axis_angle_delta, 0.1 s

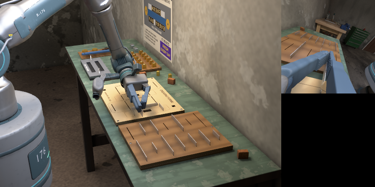R 433 245 62, 38 -87 -31, -91 -41 5, 1. Base. Camera 586 -912 651, -12 90 -42, 99 11 -3

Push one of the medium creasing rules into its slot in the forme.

position: 1.3 5.8 -0.1; rotation: 0.99 -0.15 0.05 0.8; gripper: 0.0
base: 0.0 0.0 0.0
